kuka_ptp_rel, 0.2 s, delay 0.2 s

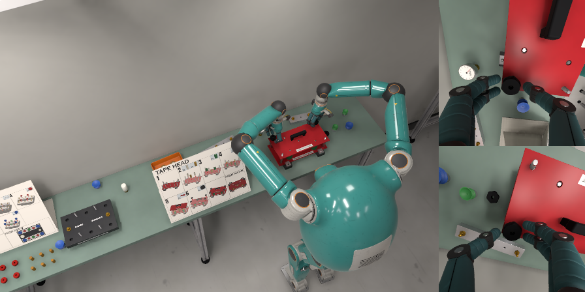R joints 110 56 -96 94 -73 75 126, 495 -154 977, 0 1 -100, -34 94 1, 37, tips 0 -28 145, 12 26 146, -12 26 146. L joints 110 47 -93 92 -75 77 -111, 491 91 977, 1 1 -100, -100 -9 -1, 37, tips 0 27 145, 12 -27 146, -12 -27 146. Torso joints 475. Base. Camera -490 720 2639, 52 -18 -83, -38 -93 -4

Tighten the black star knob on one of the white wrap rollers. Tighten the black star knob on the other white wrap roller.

R: PTP_REL {A1 -1.39, A2 -0.23, A3 2.16, A4 -0.10, A5 -1.22, A6 1.65, A7 -24.64}
R: GRIP(38.8)
L: PTP_REL {A1 2.06, A2 -0.07, A3 -2.90, A4 0.25, A5 1.50, A6 -2.08, A7 24.69}
L: GRIP(39.8)
